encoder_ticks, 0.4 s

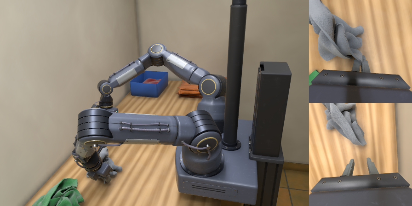R joints 17 65 40 75 -55 62 -48, 575 -104 112, 0 17 -98, 100 -8 -2, 38. L joints 29 63 28 93 -37 40 -86, 469 143 24, -11 -41 -91, -97 25 0, 5. Torso joints 575. Base. Camera -46 979 809, 29 -86 -41, -96 -29 -5
2238,2789,2507,2903,1424,2749,1501,38,2380,2767,2371,3109,1630,2503,1068,5,575,0,0,2048

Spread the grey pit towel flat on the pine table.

2246,2787,2514,2904,1429,2751,1488,38,2380,2753,2377,3117,1636,2510,1070,0,576,0,0,2048
